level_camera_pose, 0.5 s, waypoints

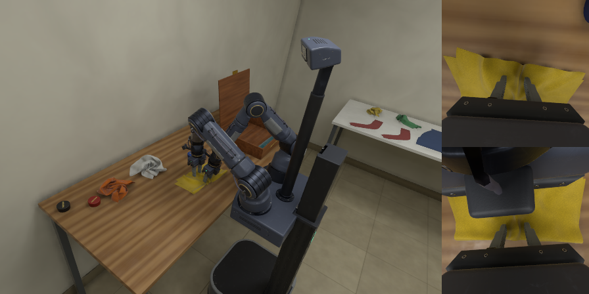R 30 987 1164, -19 97 14, 59 0 81, 38. L -34 988 1208, 5 100 -5, 59 1 81, 38. Base. Camera 1006, 6 55 83, 99 -11 0
R507747541481597514559500581038 L492747552505600495559501581038 B500500500

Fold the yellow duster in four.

R510737541481597513552498586046 L491737551505600496552501585046
